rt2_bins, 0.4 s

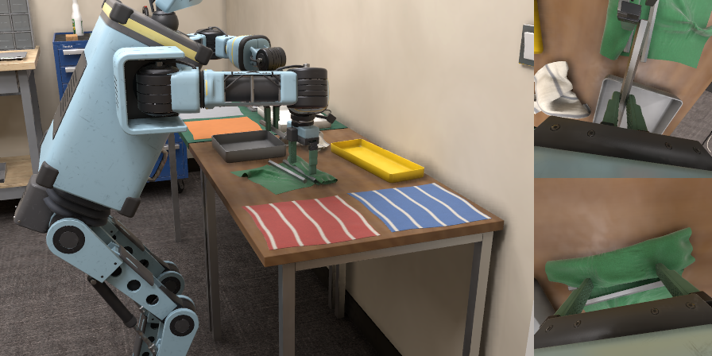R 498 -5 809, 0 0 -100, 13 -99 0, 110. L 461 168 883, 0 0 -100, -100 -10 0, 14. Base. Camera -106 -1612 1381, 28 90 -34, 95 -30 -1

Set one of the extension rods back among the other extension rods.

0 128 126 143 129 130 128 16 128 128 128 128 128 128 235 128 128 128
